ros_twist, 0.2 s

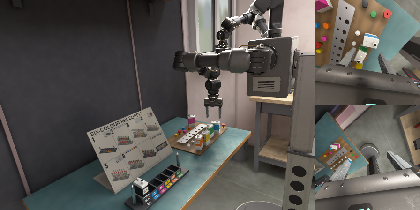R 420 -282 431, 0 0 -100, -42 -91 0, 110. L 359 59 138, 0 1 -100, -98 -20 0, 67. Base. Camera -133 1209 606, 61 -74 -28, -78 -61 -10

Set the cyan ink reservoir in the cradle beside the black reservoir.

right_twist: {linear: {x: 0.000, y: -0.002, z: 0.000}, angular: {x: 0.00, y: 0.00, z: 0.00}}
right_gripper: {position: 0.110}
left_twist: {linear: {x: -0.001, y: -0.067, z: -0.043}, angular: {x: 0.00, y: 0.00, z: 0.00}}
left_gripper: {position: 0.067}
cmd_vel: {linear: {x: 0.000, y: 0.000}, angular: {z: 0.00}}
